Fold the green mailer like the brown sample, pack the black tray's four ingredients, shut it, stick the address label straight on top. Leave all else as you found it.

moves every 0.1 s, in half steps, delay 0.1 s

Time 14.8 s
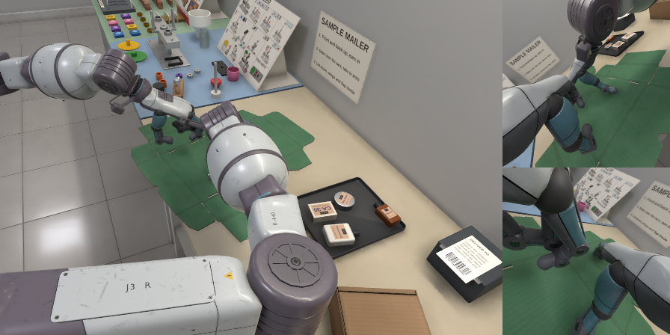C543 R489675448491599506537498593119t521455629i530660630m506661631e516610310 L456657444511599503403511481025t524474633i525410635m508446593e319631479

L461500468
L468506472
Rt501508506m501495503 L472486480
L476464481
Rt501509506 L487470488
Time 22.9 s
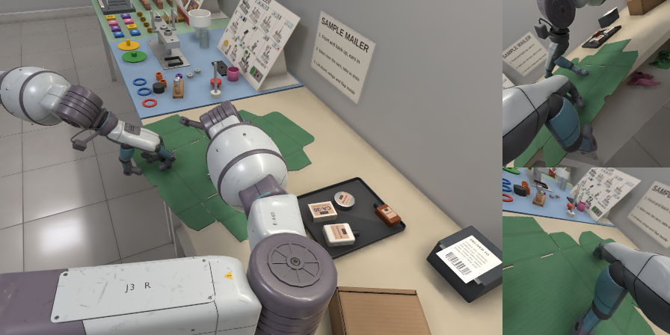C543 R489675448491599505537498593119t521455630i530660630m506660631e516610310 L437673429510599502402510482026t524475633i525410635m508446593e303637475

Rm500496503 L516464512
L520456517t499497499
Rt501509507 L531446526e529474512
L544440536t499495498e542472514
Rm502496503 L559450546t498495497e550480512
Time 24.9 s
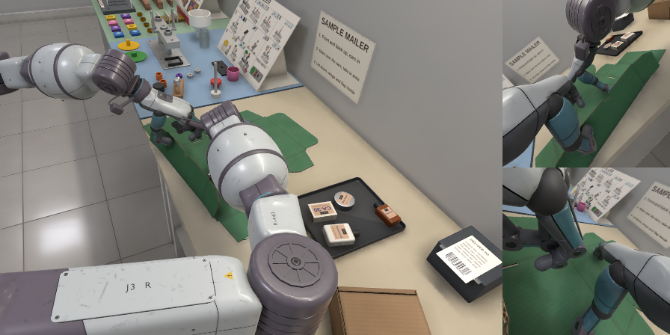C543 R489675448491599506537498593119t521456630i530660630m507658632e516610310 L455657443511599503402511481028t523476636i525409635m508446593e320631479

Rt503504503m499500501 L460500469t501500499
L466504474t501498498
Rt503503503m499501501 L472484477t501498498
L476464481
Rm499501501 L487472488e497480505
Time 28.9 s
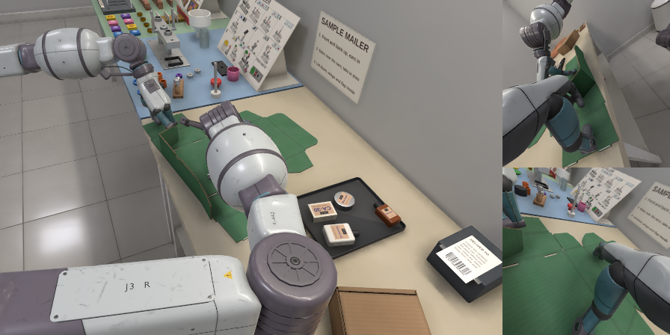C543 R489675448492599506537498593119t522455629i530660630m506660631e516610310 L439670475516599503437508577027t524474634i525409635m508445593e307626479

L518500481485488516500
L517498474485488516500
L517500474486488518500i500501500
L514504474485494516500
Rt500507505 L512508474485500513500
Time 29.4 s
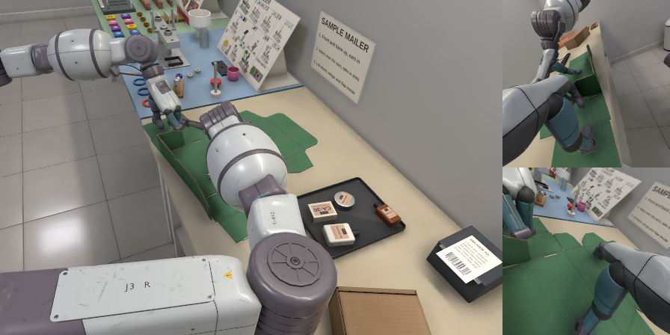C543 R489675448491599506537498593119t522455629i530660630m506660631e516610310 L443669468500600490428507569026t524474634i525410635m508446593e315626480

L512508474485502513500
L512508471485502516500e534500502
L513510460482502519500i499499500
Rm500498502 L516510446479502521500
L520512438486502515500
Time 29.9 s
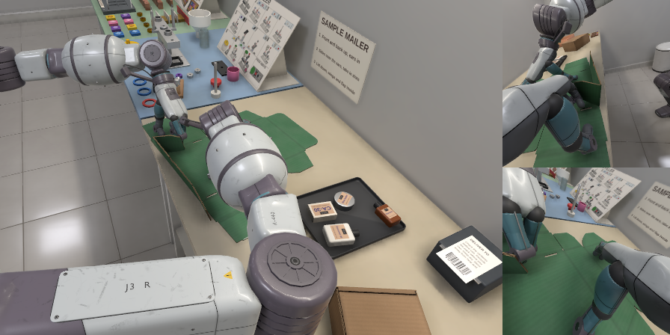C543 R489675448491599506537498593119t521455630i530660630m506661631e516610310 L444671457486596475428507568026t524474634i525410635m508446593e324628480

L523508438494500505500
Rt501507505 L515506463
L506504489
hold
L503502503
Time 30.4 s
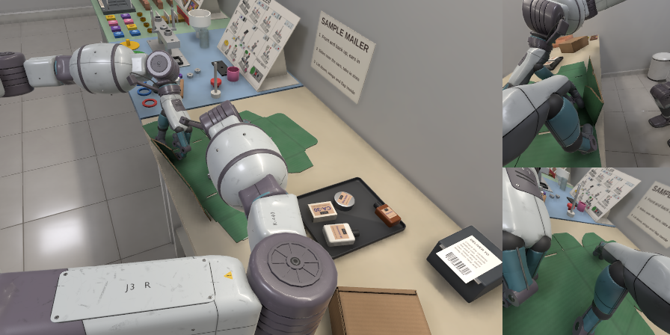C543 R489675448491599506537498593119t521455630i530660630m506661631e516610310 L447672446481594470427507568026t524474634i525410635m508446593e330631479

hold
Rm499497502
hold
hold
L489502536503500497500e487488503
L480500568506500495500e473482505
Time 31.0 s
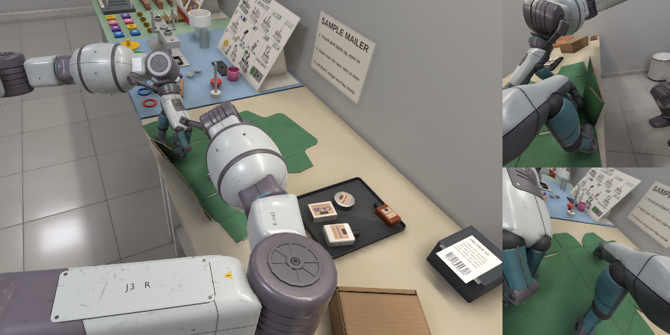C543 R489675448491599506537498593119t522455630i530660630m506661631e516610310 L447672449482594471427507568026t524474634i525410635m508446593e329630479

L481498567509500492500
L490502546512498489500
Rm499497502 L498502537515498487500i500501500
L495502537517500485500i500501500
L489502545521500482500i500501500
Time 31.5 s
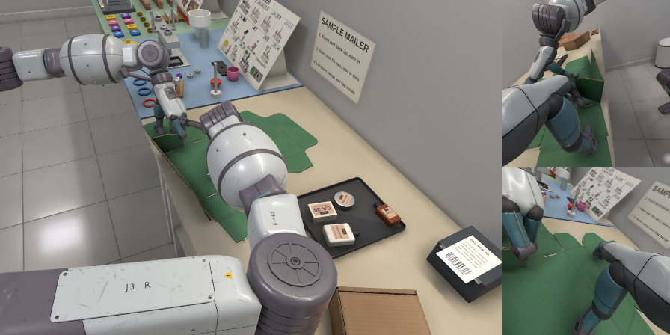C543 R489675448491599506537498593119t521455630i530660630m506661631e516610310 L444671462492598481427507568026t524474634i525410635m508446593e323628480

L484502549523500477500i500499500
L481494546523508477500i500499500
L483484539521514479500
L488460529517514483500e469480501
L490446516511510488500e480472504
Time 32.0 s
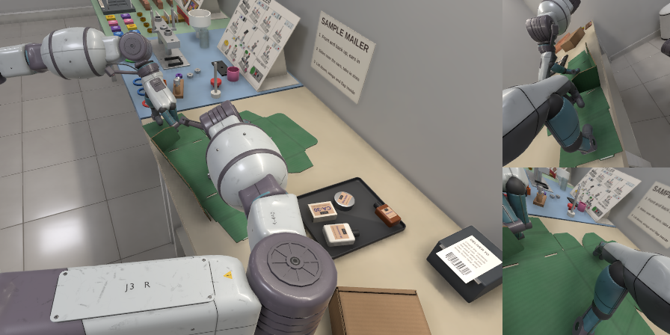C543 R489675448491599505537498593119t521455630i530660630m506661631e516610310 L440666474513599502435507575026t524474634i525410635m508446593e310625480

Rm499496502 L497462508
L501490504502502499500
hold
hold
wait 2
L546496513490498504500
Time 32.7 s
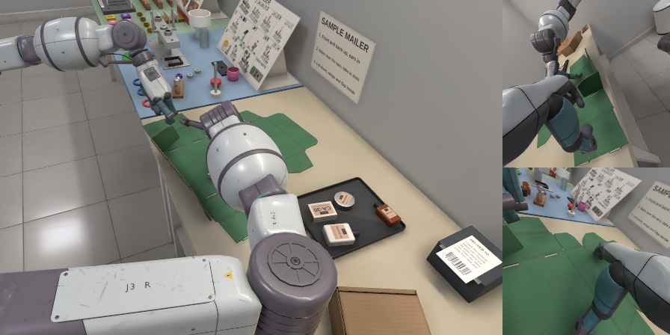C543 R489675448491599505537498593119t521456630i530660630m506661631e516610310 L439661475516599504437507577026t524474634i525409635m508446593e308623480

Rm500496503 L591488524480498507500
Rt501506505 L610492531478498508500
L605500535481498506500e622502497
L592522544487498501500e607504491
L577542552493498498500e589512486
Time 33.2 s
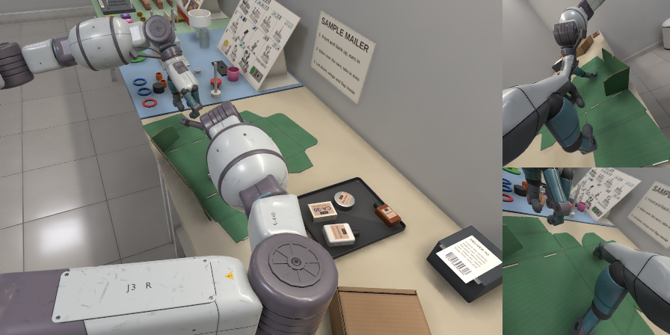C543 R489675448491599506537498593119t522455630i530660630m506660631e516610310 L462659482511599488435517574026t524474634i525409635m508446593e339625480

L553560539497500497500e559522485
L528560520e530522489
Rm499497503 L512548508
Rt499507506 L505530503
L503516500
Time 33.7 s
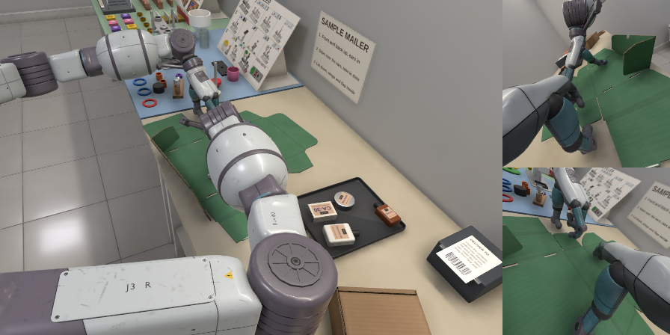C543 R489675448492599506537498593119t522455629i530660630m506660631e516610310 L471671488513598485435519574026t524474634i525409635m508446593e348630477

hold
Rt500508506m499497502
L503506503
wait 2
L509504498
L516502494
L518502490
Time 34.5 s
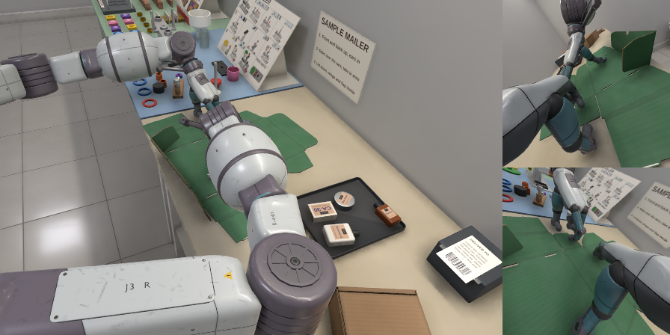C543 R489675448492599506537498593119t521455630i530660630m506660632e516610310 L472672487513598486435519574026t524474633i525409635m508446593e349630477

Rm499498501 L515500490
L509492492
L508480493t500499499
L509472492t500498499
Rt500509507 L509474492t500497498
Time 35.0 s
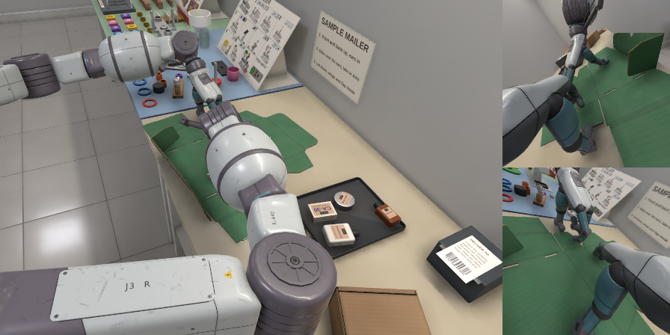C543 R488675448492599506537498593119t521455629i530660630m505660631e516610310 L474669486513598486435519574028t524476634i525409635m508446593e350629477

Rm500498502 L503494500
L495518512t501497498e494500502
L492532518e493504501
R504526499506504498500 L495532515t501499500
R511522491510514494500t500509507m500498502 L503524500t500501501
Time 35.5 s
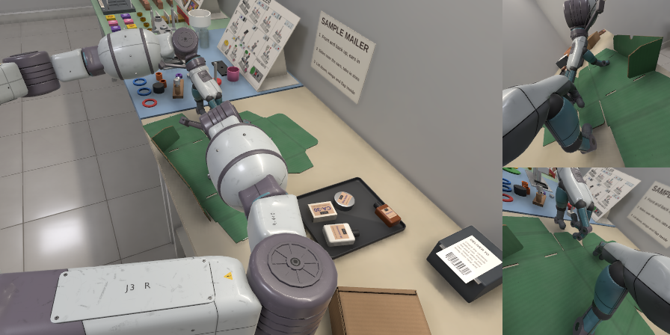C543 R489675448491599506537498593119t521455630i530660630m505660631e516610310 L473669487513598486435519574025t524473632i525409635m508446593e350629477

R518514481518526490500t501509507 L512510489
R521508476522534486500m500500501e502532463 L511492488
R521508476524534485500m500502499e501534465 L506480492
R520506477525534483500e499538472 L506472492
R520506477524534482500 L511464488
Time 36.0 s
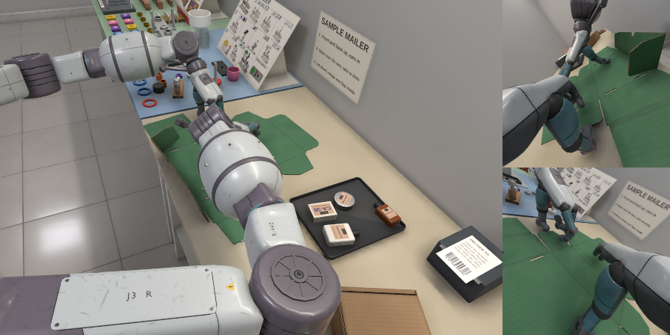C543 R493672444499599513556489582119t521456630i530660630m505659633e517612306 L475670485513598486435519574026t524474633i525409635m508446593e350630477

R521508479523534480500 L520454477
R521508479523534480500t502506505 L529448464e517476501
R521506479524536479500 L539458450e523478499
R521508482521534479500 L546476441e530490495
R513512491517522483500t502506505 L548504439t501499500e532506491
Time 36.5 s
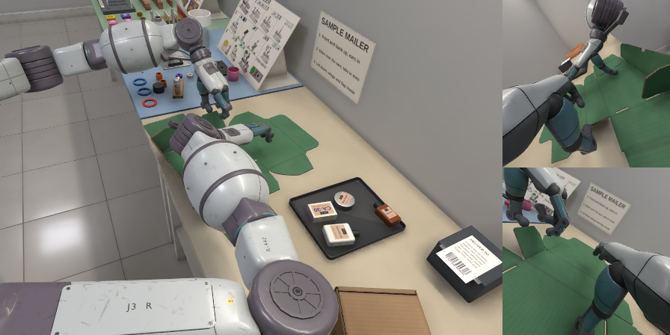C543 R498668439515596524576473559119t521456630i530660630m505660632e516618304 L480657477513598486435519574026t524474633i525409635m508446593e354624478

Rt503506505 L548526445e529516488
R507522505506504489500 L540542452e525522486
R505522503 L532550461e518524487
L521554476e512524489
Rt504507506 L514548488
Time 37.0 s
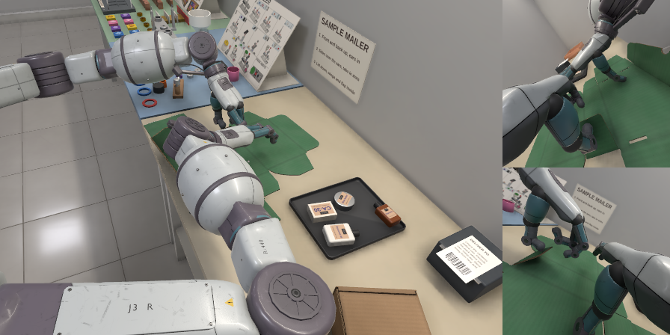C543 R500667438520594526580468552119t520455629i530660630m505660632e516619304 L491663463512598486435519574025t525474633i525409635m508446593e362628474

L507528496
hold
Rt504508506
Lt499501500
L501504502
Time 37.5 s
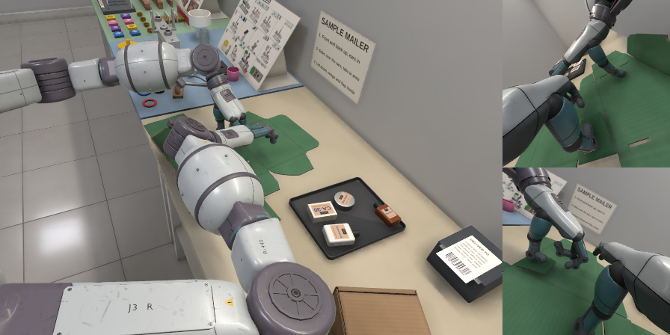C543 R500667438520594526579468552119t521455630i530660630m505660632e516619304 L493669461513598486435519574025t525473633i525409635m508446593e363631473

Rt504508506 L500494503t499497500i500503500
Rt504507506 L497472505498504501500t500495500i500505500
L491454514
Rt504507506 L483452529500502500500i501505500
L479468540503502503500t500498500i501505500
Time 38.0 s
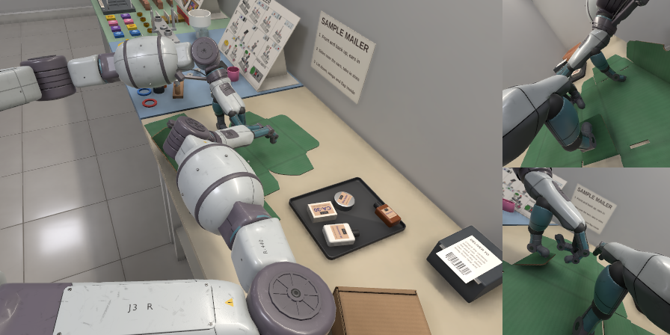C543 R500667438520594526579469552119t521455630i530660630m505660632e516619304 L491663462512598485437519575020t524470633i525414635m508446593e363628474

L483496541507502508500e498474507
L490516538511502509500t500498500i500503500
L490522538512504511500t500497500i500501500
L490522538513504512500t500497500
L490522538515502511500t500499499i500503499m500500499
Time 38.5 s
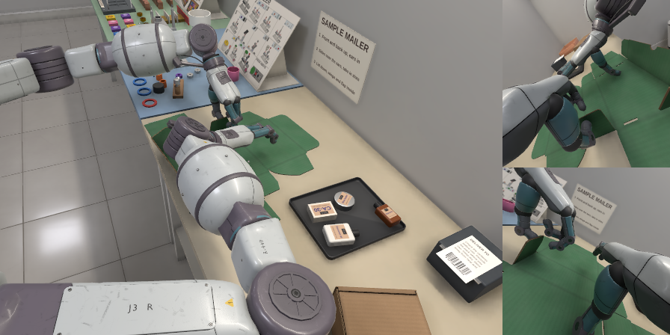C543 R500667438520594526579469552119t522455630i530660630m505660632e516619304 L486661472506599492438510577014t524467633i526419635m508446593e363623475

L494516529511502509500t500501500i500501500m500499500
L498508515t500501500i500501500
L501506504t500499501i500499501m500500501
Li500499500
hold
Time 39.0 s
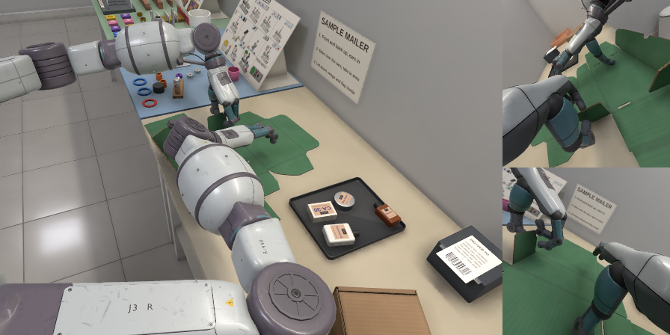C543 R500667438520594526579469552119t522455630i530660630m505660632e516619304 L484664478500600499438501579012t524466633i526420635m508445593e365621475

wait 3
Rt503507505
hold
hold
Lt500497499i500503500
Lt500495499i500505500
Lt500496500
Li501505500
Lt500499500i501505500
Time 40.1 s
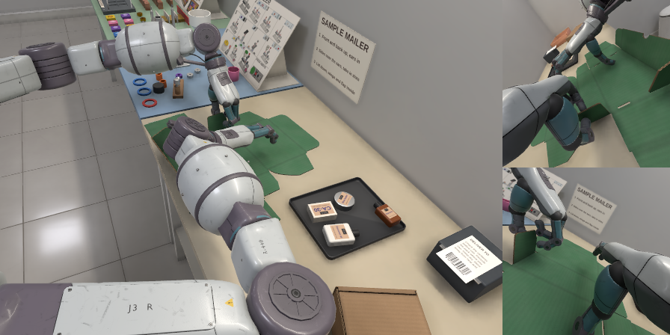C543 R500667438520594526579469552119t522456630i530660630m505660632e516619304 L484664478500600499438501579006t524461633i526424635m508446593e365621475

Lt500498500i501505500
Lt500497500i500505500
Lt500496500i500505500
Lt500496500i501505500
Lt500496500
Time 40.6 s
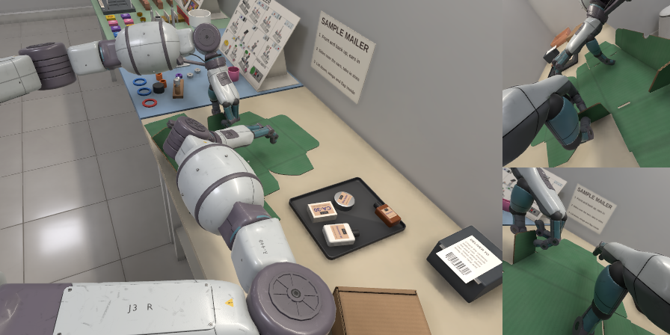C543 R500667438520594526579469552119t522456630i530660630m505660632e516619304 L484664478500600499438501579000t524458633i527431635m508446593e365621475

Lt500496500
Lt500498499i500502499
Rt503506505 Lt501492495i501509495m500500497
Lt502485491i503515490m500501496
L503504503t503482489i504517488m500501496
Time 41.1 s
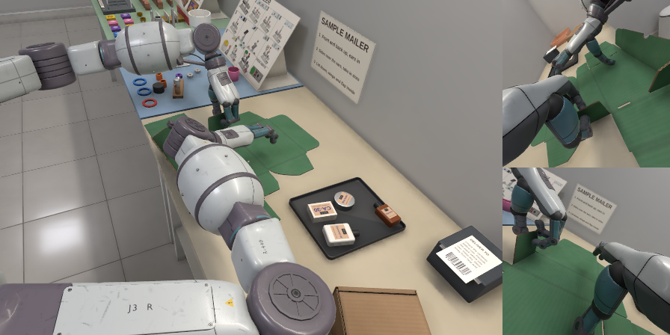C543 R500667438520594526579469552119t522456630i530660630m505660632e516619304 L484664478500600499438501579000t524454633i528435635m508446591e365621475

Lt503483491m500500496
Lt503482490i504518488m500500496
Rt501506504 L501504502501500502500m500500496
L498502501502500499500m500500496
L494496500503500495500
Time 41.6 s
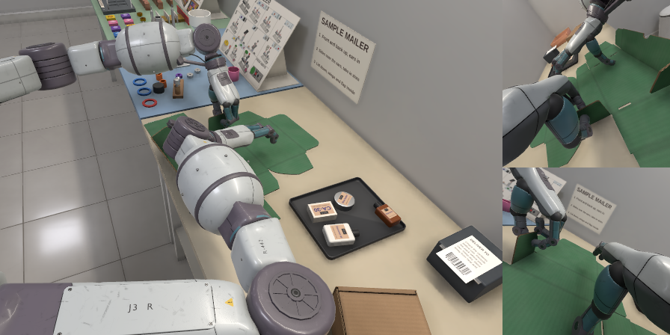C543 R500667438520594526580468552119t523456630i530660630m505660632e516619305 L485664478500600500438500579000t524453632i528435635m509446586e365621475

Rt500506504 L486488493505500488500m500500496
Rt500505504 L475478487508500479500
L467472481510500472500m500499497e409506521
L465474475511498470500
Rt500506505 L470480475507500478500
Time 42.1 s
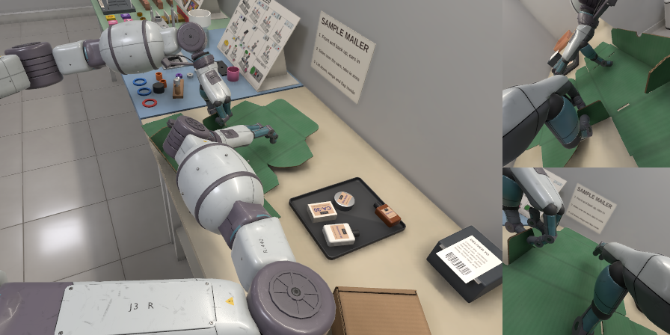C543 R500667438520594526580469552119t522455629i530660630m505660632e516619305 L480661476515599507438504579000t524453633i528435636m509446580e351622479

Rt500507505 L485490483504502489500m500499499
L499496493
hold
hold
hold
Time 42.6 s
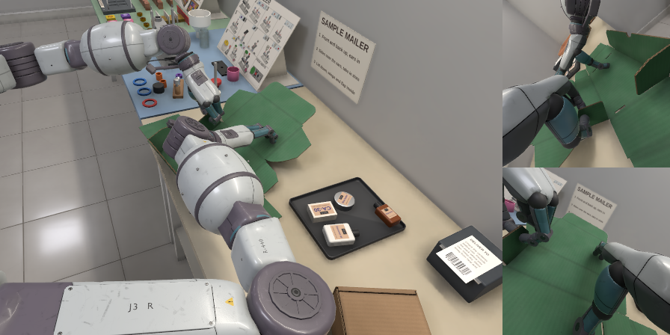C543 R499667438520595526580469552119t521455629i530660630m505660632e516619305 L477659473525596511438507579000t524453633i528435636m509444579e341624480

hold
Rt502508506
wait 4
Rt503508506
hold
hold
hold
Rt503509507
R507520502
Lt503483491
R504524507503494492500 L503494497t501492496i502509494
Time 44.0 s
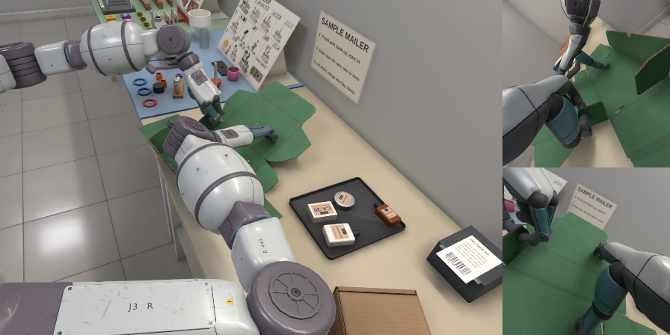C543 R500667438520595526580469552119t521455629i530660630m505660632e516619304 L477659473525596511439507579000t524453633i528435636m509444579e341624480

R496528517499480496500 L503492497t500500499i500500501
R490532522497472500500t503509507 L502486499t500501500i500499500
R489534523496470501500e502498493 L502476499
R487532522496468501500t502509507e502494496 L503460500498498501500t500500499i500499499
R486532523497468503500e500498500 L504442502t500501499i500498499
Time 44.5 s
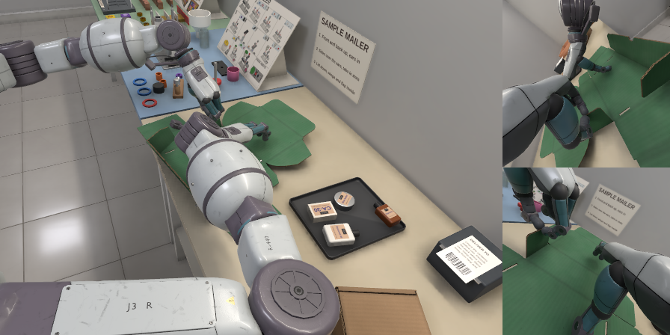C543 R496670442508597521567479571119t523456630i530660630m505661632e517616304 L477654472525596511439507579000t524455633i528434636m509444579e341623480

R486532523497468503500t500509506 L516448510497490503500t500505500i499492500m500501505
R486532523497468503500 L531476518495476504500t500508501i498490500m500502509
R493528519501476502500t500508506 L542500524494468505500t500510501i498488500m500502509
R501522510t499508506 L546508526494466505500t500511500i498489499m500500508e530484498
R504518505509498495500 L546510526495466507500t500511500i499489500m500499505e530480498
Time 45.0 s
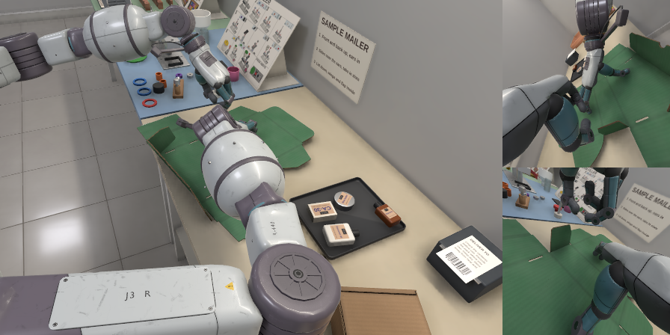C543 R491673447495599513548491588119t524455630i530660630m505660632e517611307 L484646477518598511423508563012t524466633i526420635m509447589e348617480

R504518502t498509506 L546508526495466507500t500511502i499490500
L546510526494466505500t500507500m500500502
Rt497509506 L546510526494464505500t500502499m500500501
L548508527495464507500t500499499
L549508526495466507500
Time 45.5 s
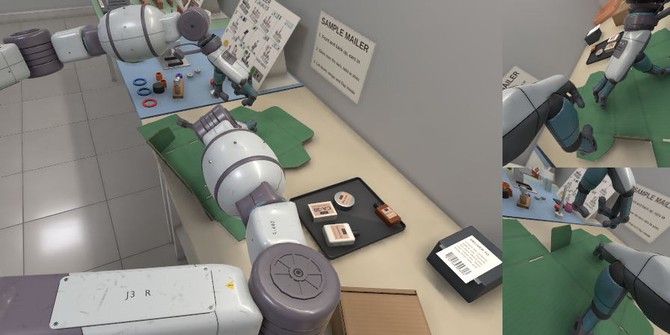C543 R491673447495599513548491587119t522455630i530660630m505660632e517611307 L496648483508599509406504534027t524475633i525410636m509446593e359613478

Rt497509506 L546510526495466507500
L546510526494464505500e540482488
L546510526495464504500
L548510527497464505500
Rt497509506 L548510527495466507500
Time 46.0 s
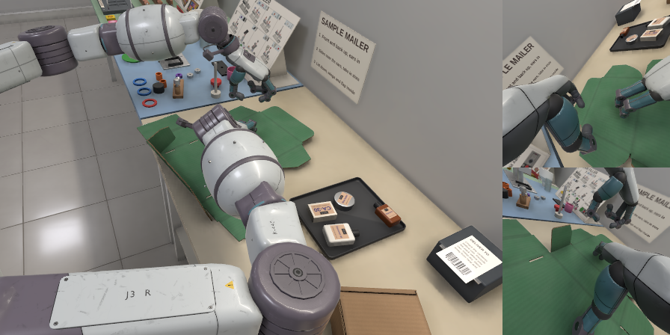C543 R491673447495599513548491587119t522455630i530660630m505660632e517611307 L507649489500600505400500505026t524474633i525410636m509446593e369610476

L546512526495466507500
L546512529495464507500
L548510527495464507500
L553522528497468505500e572486461
Rt497509506 L560540529498474507500e583488446
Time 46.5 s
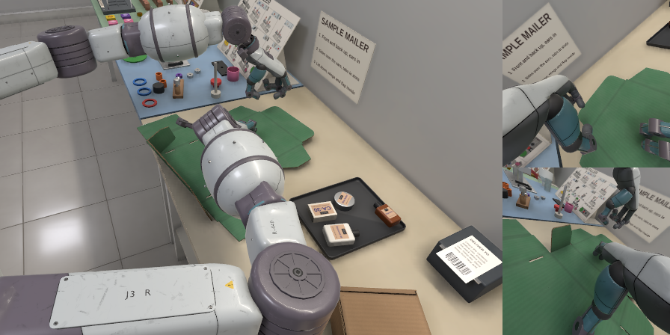C543 R491673447495599513548491587119t522455630i530660630m505660632e517611307 L519651496493600498404493473026t524474633i525410636m509446593e385606468

L559552528500478506500
L552554523501484504500
L547556523500488503500
Rt496509506 L532558515501492502500
L515564505
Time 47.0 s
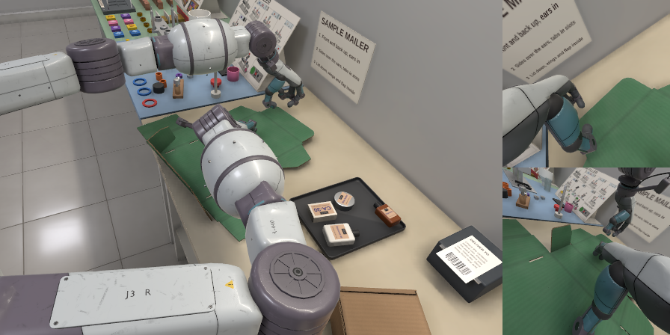C543 R491673447495599513548491587119t522456630i530660630m505660632e517611307 L532665502489599494410487458026t524474633i525410636m509446593e412606447

L504554505
L500538503
L501520502
hold
hold
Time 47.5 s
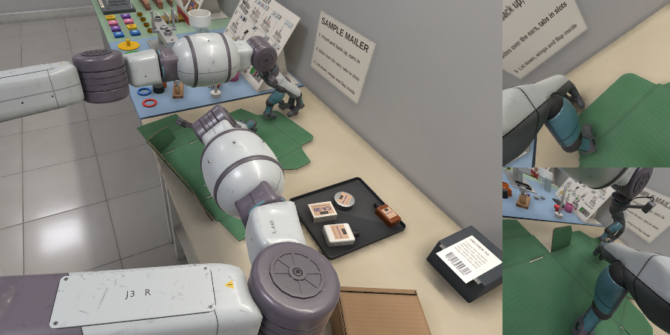C543 R491673447495599513548491587119t521456630i530660630m505660632e517612307 L533673502490599495410488457026t524474633i525410635m509446593e412610447

hold
hold
Rt497508506 L487504503498496501500
L474500507498494501500
L476500505
R504520502507498496500 L487502498
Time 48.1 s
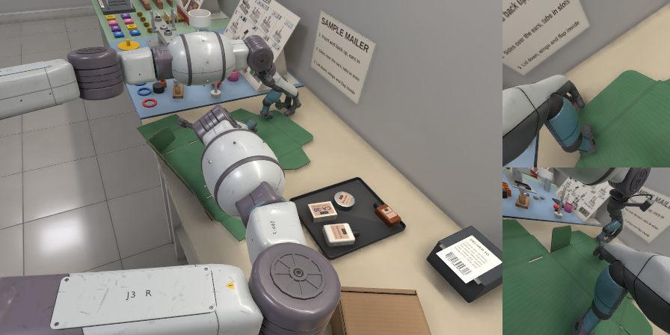C543 R491673447495599513548491587119t521455630i530660630m505660632e517612307 L529672503489599495412488455026t524474633i525410635m509446593e407611452

R504532502500494500500 L496504495
R503542503494492502500e498504507 L499504496i500502499
R503538503t497509507 L497502497
R504532499505498496500m501499501 L497498497500500500500
R504530499m501498501 L500494497i501505499
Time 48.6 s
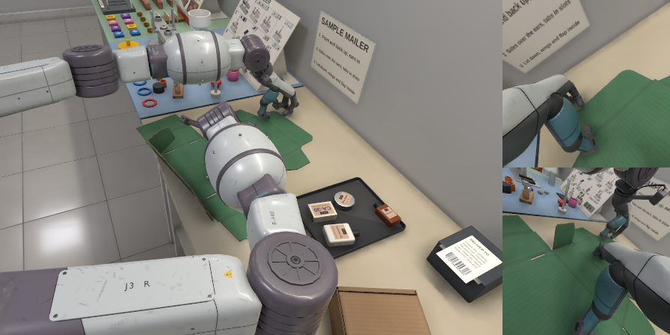C543 R490675447492599506546498589119t522455629i530660630m505662630e516609310 L527672502490599495412488454028t524474633i524405636m509446593e403612455

Rt496510507m501498502 L500486497i501507498
L496476495i501508498
Rm501497502 L492466491i501509497e477478520
Rm501497503 L481458482i502511497
L471454473i502513496
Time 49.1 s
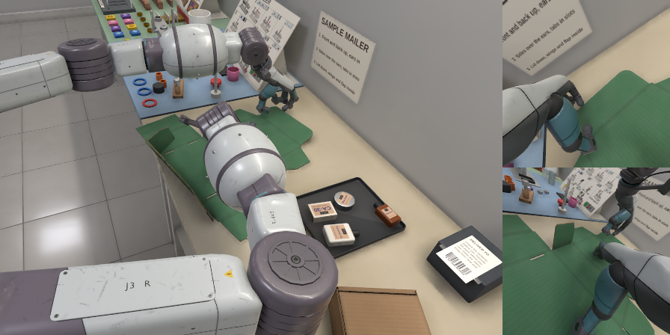C543 R490675447492599506546498589119t521455629i530660630m506662630e516609310 L525665501490599495412489454029t524474633i524403636m509446593e400609458

Rt497511508m500497504 L460462463i502514496
L453476459i502512497
Rm500496503 L449500457i501509498e434498540
Rm500496503 L452518460
L457532466i500503500
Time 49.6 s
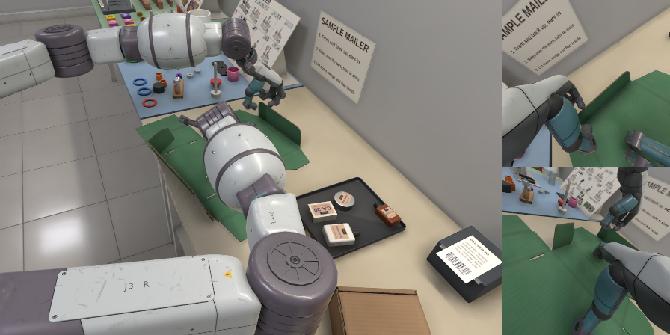C543 R490675447492599506546498589119t521455629i530660630m506662631e516610310 L513658490490599496412489454023t524474633i526415633m509446593e383606469

Rm500495503 L464544471i500501501
Rt497512508 L474546480i499499501
L486536491i499497502
L504506505i499495502
L520478517i499495502
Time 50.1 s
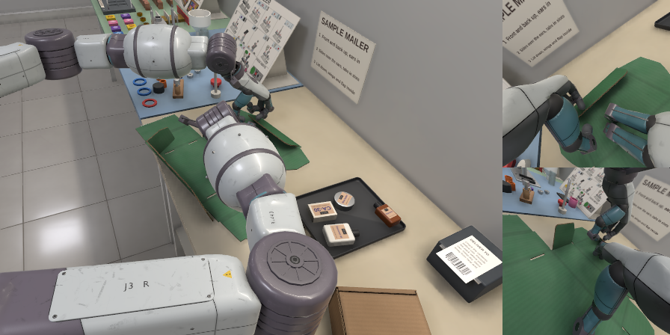C543 R490675447492599506546498589119t521455629i530660630m506661631e516610310 L505666484490599495412489455023t524474633i526416633m509446593e373611474

Rm500494503 L536464529i499495502e538472485
Rt497512509 L546470534i499496501
L546480537
Rm500494504 L543496534
Rt497513509 L538506531
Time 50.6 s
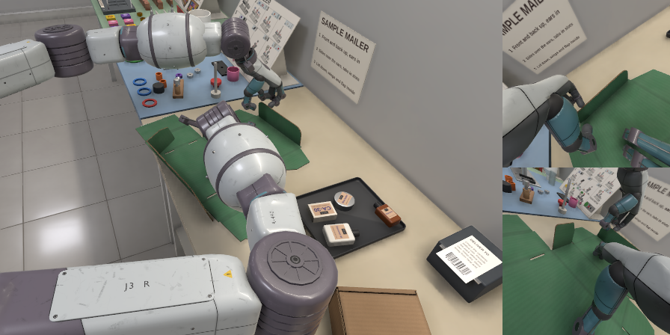C543 R490675447492600506546498589119t521455629i530660630m506661631e516609310 L516657493489599494412487455027t524474633i524409636m509446593e386606468

Rm500493504 L532506525i500501500
L527484522
Rm500493504 L521462518
L512470511
L505494506
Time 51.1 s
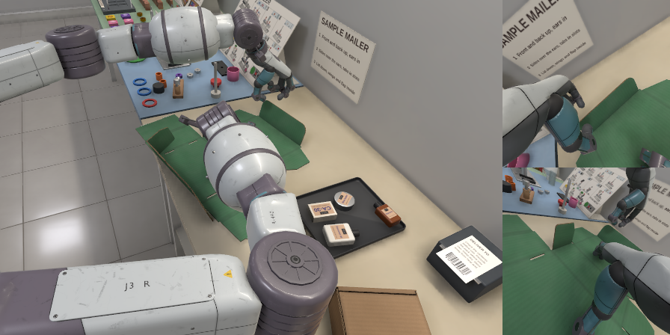C543 R490675447492600506546498589119t521455629i530660630m506661631e516609310 L522652497489599495412488455026t524474633i525409636m509446593e393604464

Rm500492504
Rt497514509
Rt497514510m500492505
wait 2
L504508505
Rt497515510m500491504
hold
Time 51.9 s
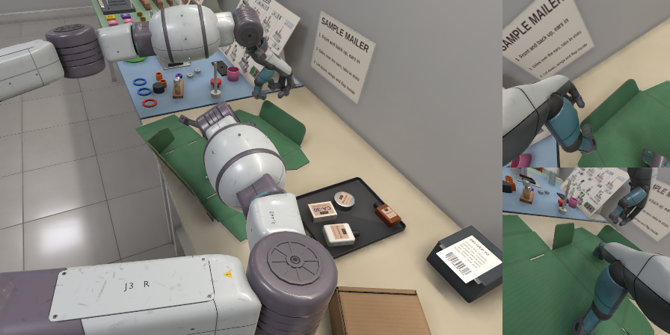C543 R490675447492599506546498589119t521455629i530660630m506661631e516610310 L522652497489599495412488455026t524474633i525409636m509446593e393603463

hold
L514500485500514500500
L525496468500530497500e510496494
Rt497515511m501491505 L530494461500536497500
L526492463502536499500
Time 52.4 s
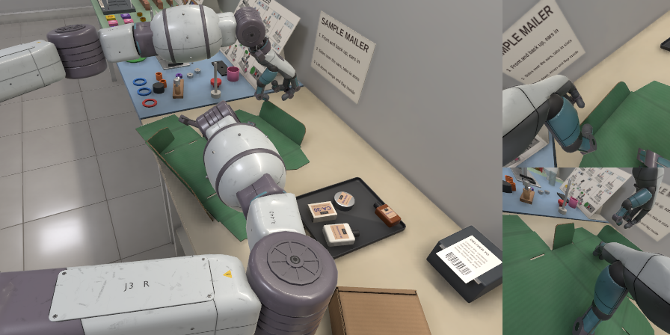C543 R490675447492599506546498589119t521455629i530660630m506661631e516610310 L525650491490599497405490471026t524474633i525409636m509446593e396603462

Rt497516511 L526492463500536497500
L527494461499536498500
L527498458500534500500
L529502451500534500500
L529508442498536501500
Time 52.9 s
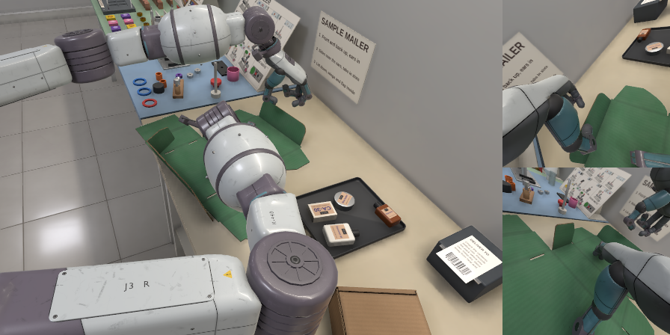C543 R490675447492600506546498589119t522455629i530660630m506660631e516610310 L531647481491600501400491501026t524474633i525409636m509446593e401603458

Rm500491505 L530512437500536503500
L530512437500534503500e542496463
Rt496517511 L530512437500534503500e544492459
L528512435500536503500
L528518435500536503500
